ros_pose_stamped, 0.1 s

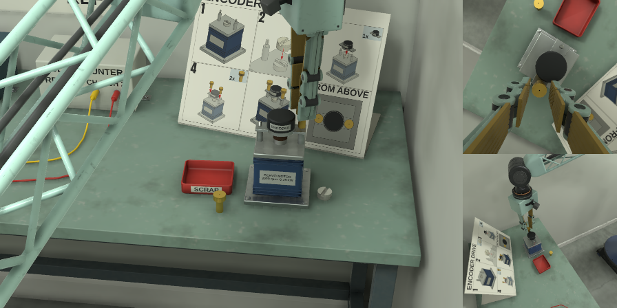R 1072 -287 199, 0 0 -100, 92 38 0, 33. Base. Camera -159 -307 909, 82 10 -56, 12 -99 0
pose: {position: {x: 1.0716, y: -0.2875, z: 0.1995}, orientation: {x: -0.555, y: -0.832, z: 0.001, w: 0.001}}
gripper: {position: 0.0329}
base: {forward: 0.0000, left: 0.0000, turn_left: 0.000}

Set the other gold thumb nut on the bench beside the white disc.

pose: {position: {x: 1.0714, y: -0.2875, z: 0.1993}, orientation: {x: -0.688, y: -0.726, z: 0.001, w: 0.001}}
